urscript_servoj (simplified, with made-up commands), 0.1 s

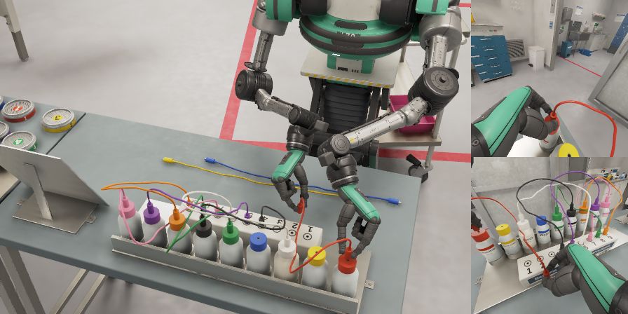R joints 23 13 -40 103 -12 -71 98, 551 -20 88, 42 49 -77, 76 -65 0, 2, tips 15 35 124, 16 60 125, 7 45 64, -10 43 57, -22 41 52. L joints 73 9 -71 52 12 -80 138, 728 131 165, 65 -12 -75, -19 -98 0, 2, tips 17 -34 124, 16 -58 126, 7 -45 64, -10 -42 57, -22 -41 52. Torso joints 333. Base. Camera 1526 182 1072, -72 -27 -64, -33 94 -3
right: servoj([0.4041, 0.2221, -0.6912, 1.7897, -0.2061, -1.2370, 1.7180])
right: rq_move(248)
right: set_thumb([0.015, 0.035, 0.124])
right: set_index([0.016, 0.060, 0.125])
right: set_middle([0.007, 0.045, 0.064])
right: set_ring([-0.010, 0.043, 0.057])
right: set_little([-0.022, 0.041, 0.052])
left: servoj([1.2668, 0.1658, -1.2392, 0.9115, 0.2152, -1.3915, 2.4128])
left: rq_move(248)
left: set_thumb([0.017, -0.034, 0.124])
left: set_index([0.016, -0.058, 0.126])
left: set_middle([0.007, -0.045, 0.064])
left: set_ring([-0.010, -0.042, 0.057])
left: set_little([-0.022, -0.041, 0.052])
set_torso([0.333])
set_base([0.000, 0.000, 0.0000])

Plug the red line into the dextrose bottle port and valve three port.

right: servoj([0.4053, 0.2216, -0.6909, 1.7881, -0.2054, -1.2366, 1.7176])
right: rq_move(255)
right: set_thumb([0.015, 0.041, 0.122])
right: set_index([0.017, 0.054, 0.124])
right: set_ring([-0.010, 0.043, 0.056])
right: set_little([-0.021, 0.042, 0.051])
left: servoj([1.2651, 0.1620, -1.2404, 0.9031, 0.2164, -1.3870, 2.4122])
left: rq_move(255)
left: set_thumb([0.017, -0.050, 0.119])
left: set_index([0.019, -0.041, 0.120])
left: set_ring([-0.010, -0.043, 0.056])
left: set_little([-0.021, -0.042, 0.051])
set_base([0.000, 0.000, -0.0001])
